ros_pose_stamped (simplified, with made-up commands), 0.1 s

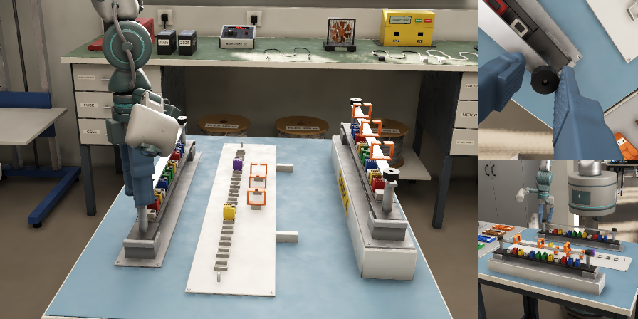R 528 -48 106, 8 -10 -99, 67 -73 13, 32. Base. Camera 875 -800 504, -22 90 -38, 97 24 1
pose: {position: {x: 0.5277, y: -0.0478, z: 0.1057}, orientation: {x: 0.931, y: 0.359, z: 0.020, w: 0.060}}
gripper: {position: 0.0325}
base: {forward: 0.0000, left: 0.0000, turn_left: 0.000}

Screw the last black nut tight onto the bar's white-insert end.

pose: {position: {x: 0.5317, y: -0.0469, z: 0.1086}, orientation: {x: 0.882, y: 0.466, z: 0.026, w: 0.057}}
base: {forward: 0.0001, left: -0.0001, turn_left: 0.000}
